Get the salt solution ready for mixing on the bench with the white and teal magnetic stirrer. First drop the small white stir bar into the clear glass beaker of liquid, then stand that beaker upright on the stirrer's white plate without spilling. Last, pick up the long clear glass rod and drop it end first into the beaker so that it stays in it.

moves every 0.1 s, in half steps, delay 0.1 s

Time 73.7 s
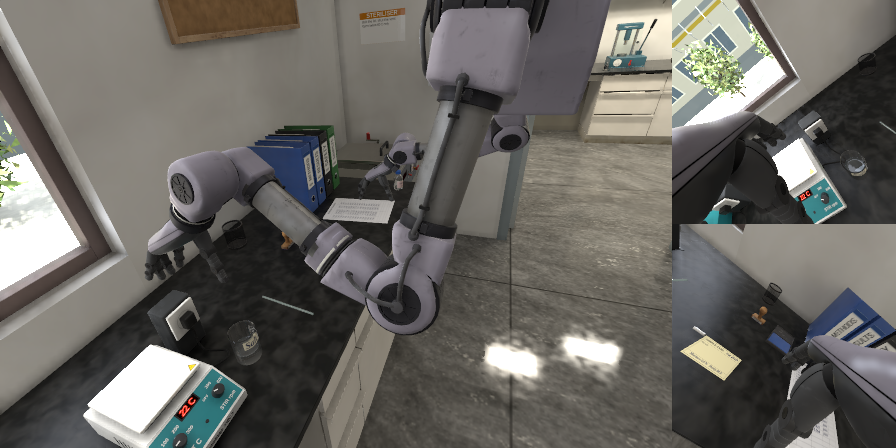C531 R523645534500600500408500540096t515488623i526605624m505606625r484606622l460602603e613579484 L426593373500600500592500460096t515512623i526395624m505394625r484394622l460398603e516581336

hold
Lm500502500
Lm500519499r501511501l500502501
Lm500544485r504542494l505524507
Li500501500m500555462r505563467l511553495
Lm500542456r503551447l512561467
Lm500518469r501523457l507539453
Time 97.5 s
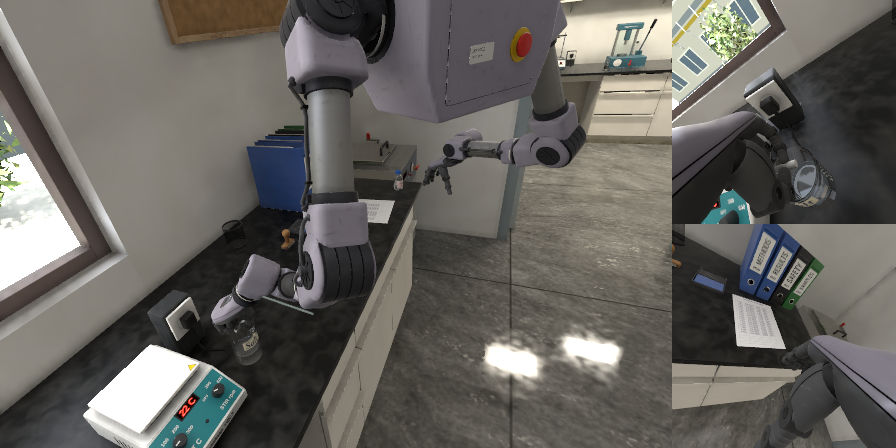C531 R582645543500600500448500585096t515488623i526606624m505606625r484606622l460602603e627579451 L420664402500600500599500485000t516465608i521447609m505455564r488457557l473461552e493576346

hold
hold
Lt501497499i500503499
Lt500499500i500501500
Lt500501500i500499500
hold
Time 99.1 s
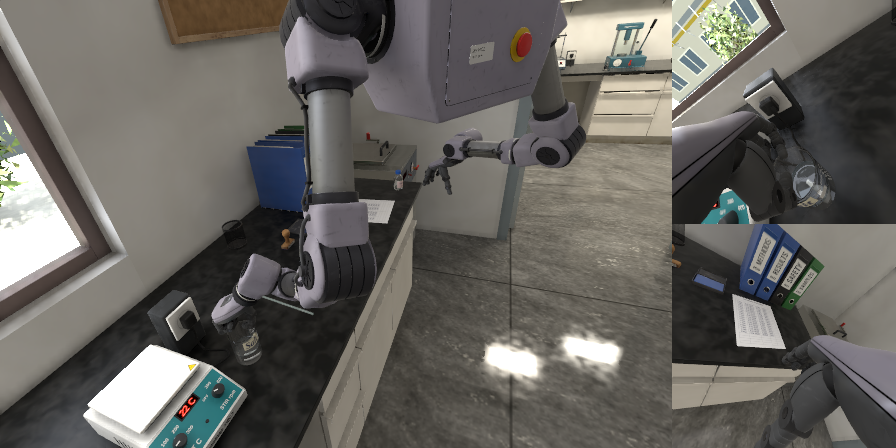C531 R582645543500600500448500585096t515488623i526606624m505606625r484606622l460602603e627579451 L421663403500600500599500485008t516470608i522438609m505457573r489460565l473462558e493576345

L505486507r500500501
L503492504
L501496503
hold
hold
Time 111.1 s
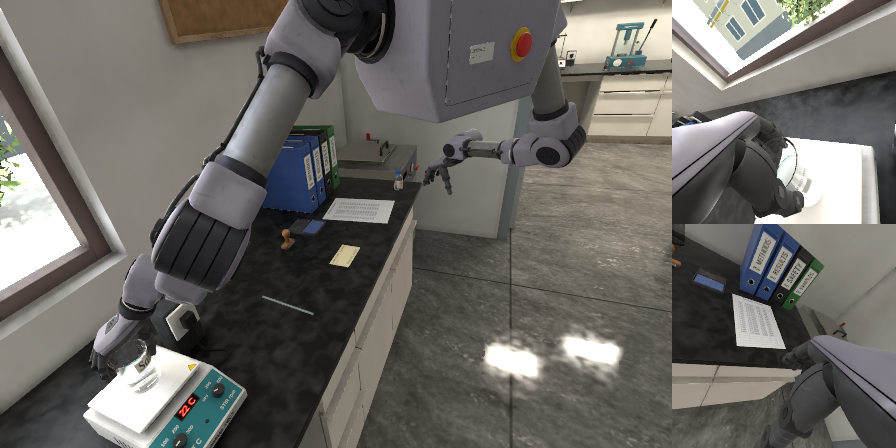C531 R582645544500600500448500585096t515488623i526606624m505606625r484606622l460602603e627579451 L375645370500600501593500536064t515489624i524412625m505408625r486415622l464416610e455556335

hold
Lt503483499i499510500
hold
hold
Lt501489499i500506500m500503500
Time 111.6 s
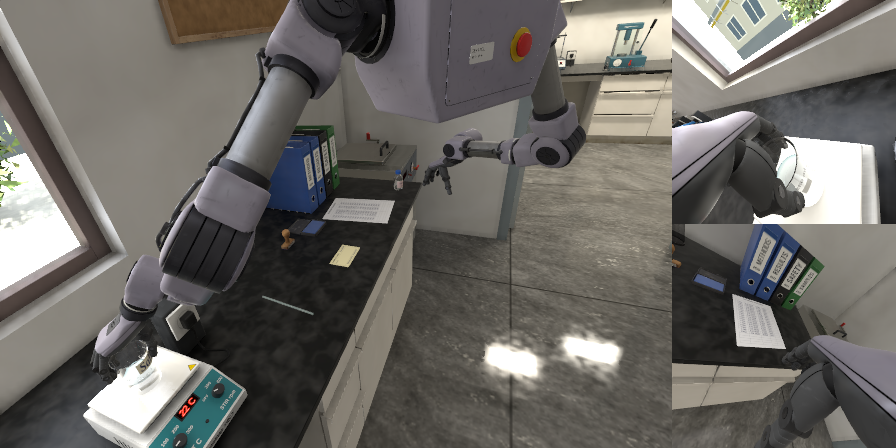C531 R582645543500600500448500585096t515488623i526606624m505606625r484606622l460602603e627579451 L375646370500600500593500537064t515489624i524412626m505409625r486415622l464416610e455557335

Lt500498500i500501500m500501500r500501500
Lt500501500i500499500m500499500r500499500
Ll500499500
Lt500501500i500499500m500499500r500498500l500498500
Li500499500m500498500r500498500l500499500
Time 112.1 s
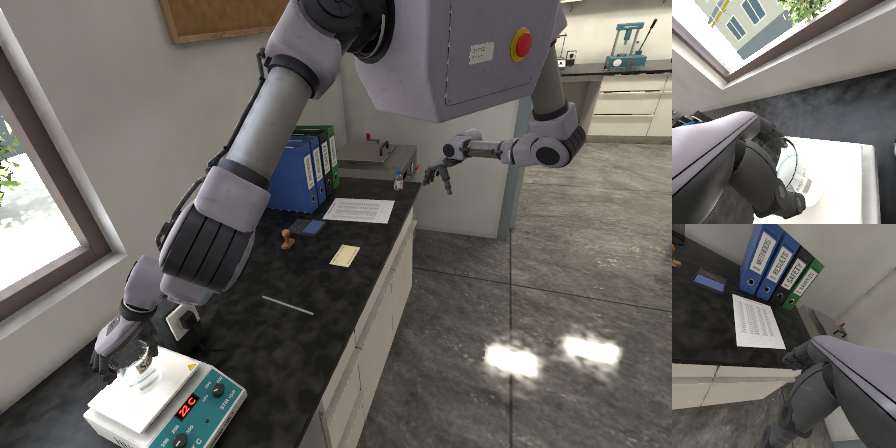C531 R582645544500600500448500585096t515488623i526606624m505606625r484606622l460602603e627579451 L375646370500600500593500537067t515491624i524411625m505408625r486414622l464415609e455557335

Lt500504500i500496500m500495500r500495500l500499500
Lt500510500i501492500m500493500r499491500l499495499
Lt500513500i501490500m500491500r499489500l498492498
Lt500513500i501494501m500491500r499489500l498490496
Li500495500l498492496
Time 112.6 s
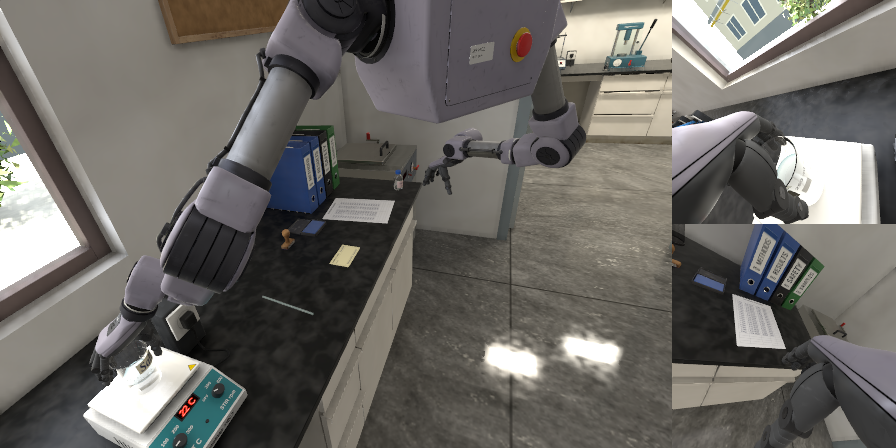C531 R582645543500600500448500585096t515488623i526606624m505606625r484606622l460602603e627579451 L375646370500600500593500537088t515503625i525401626m505399626r485403622l462408608e455557335

Li500499500m500498500
L500494500m500501500
L500480500m500502500
L498464499m500503500
L499452497
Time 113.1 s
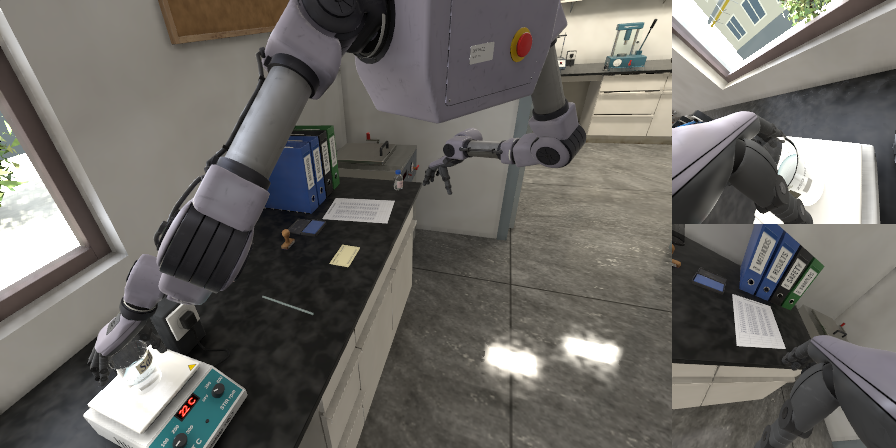C531 R582645544500600500448500585096t515488623i526606624m505606625r484606622l460602603e628579451 L375644370500600500593500537096t515508624i525399626m505396626r484398622l462405606e453553333

L498448499
L500456500
L499470502
L502486501
hold
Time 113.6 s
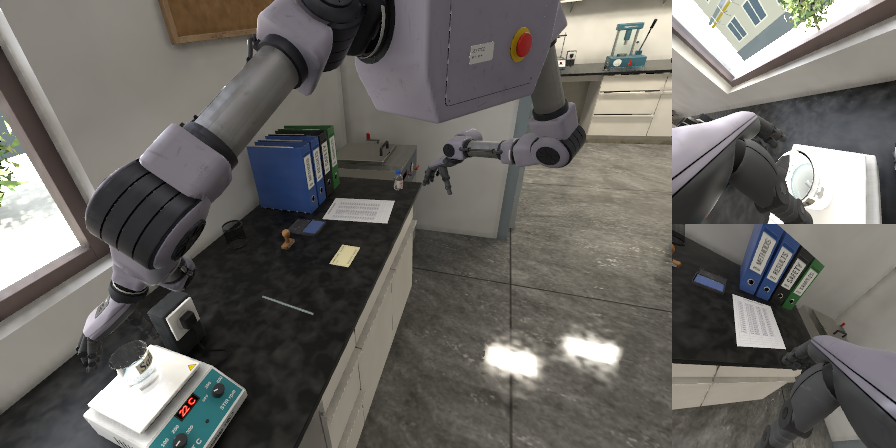C531 R582645543500600500448500585096t515488623i526606624m505606625r484606622l460602603e628579451 L375633370500600500593500537095t515508624i525399626m505398626r484398622l462404606e445539328

hold
L498500499
hold
hold
Lm500504500
